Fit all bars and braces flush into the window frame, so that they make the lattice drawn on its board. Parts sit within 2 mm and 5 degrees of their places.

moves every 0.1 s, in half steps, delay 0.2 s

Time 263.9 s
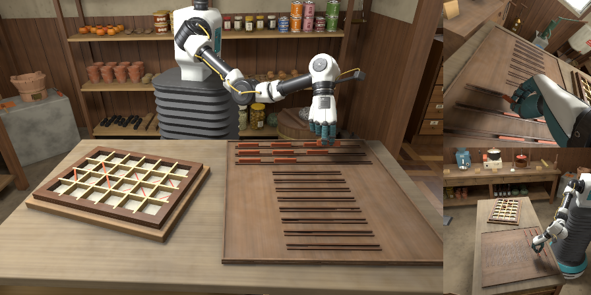C530 R579616459514599502472506404000t516539624i522555625m504553623r491538559l479538555e522599530

B500500478
B500500465
B500500454
B500500444
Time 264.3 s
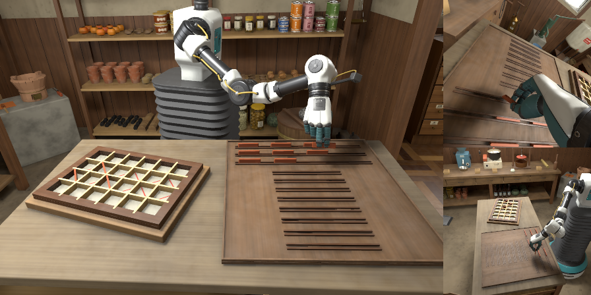C530 R573616455514599502468506405000t516539624i522555625m504553623r491538559l479538555e520599528

B500500435
B499500428
B499500423
B500500419
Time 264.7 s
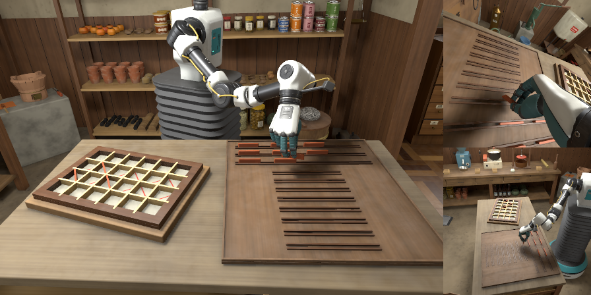C530 R543616441514599499453506412000t516539624i522555625m504553623r491538559l479538555e505599523

B500500417
B500500418
B500500422
B500500425
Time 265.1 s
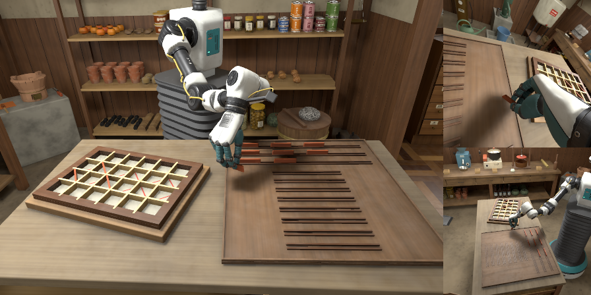C530 R500616430514599496434506425000t516539624i522555625m504553623r491538559l479538555e481599519

B499500431
B499500439
B500500448
B500500457
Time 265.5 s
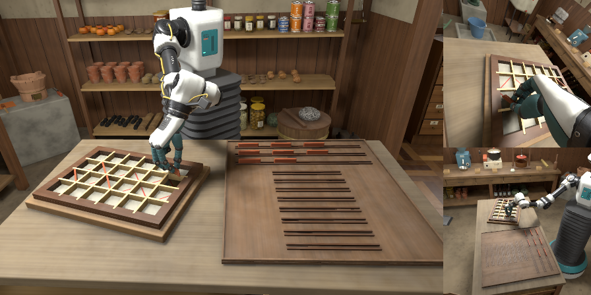C530 R459616430513599493420506441000t516539624i522555625m504553623r491538559l479538555e459599520

B500500469
B500500481
hold
hold
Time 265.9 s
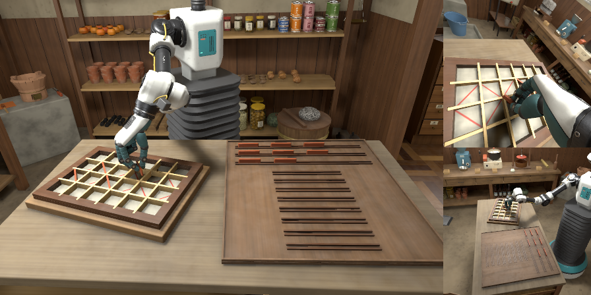C530 R438616433512599492413506450000t516539624i522555625m504553623r491538559l479538555e446599523

hold
hold
hold
hold
